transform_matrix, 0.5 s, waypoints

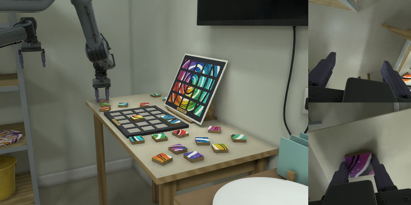R 445 -432 818, 0 0 -100, -3 -100 0, 49. L 457 -78 1039, 0 0 -100, 0 -100 0, 94. Base. Camera -1185 -17 1246, 88 -40 -26, -42 -91 -1
right matrix: 1.000 -0.028 0.004 0.445 -0.028 -1.000 0.000 -0.432 0.004 0.000 -1.000 0.818; gripper: 0.049
left matrix: 1.000 0.000 0.000 0.457 0.000 -1.000 0.000 -0.078 0.000 0.000 -1.000 1.039; gripper: 0.094
base: 0.000 0.000 0.000

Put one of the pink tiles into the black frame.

right matrix: 1.000 -0.002 0.020 0.440 -0.002 -1.000 -0.007 -0.435 0.020 0.007 -1.000 0.843; gripper: 0.043
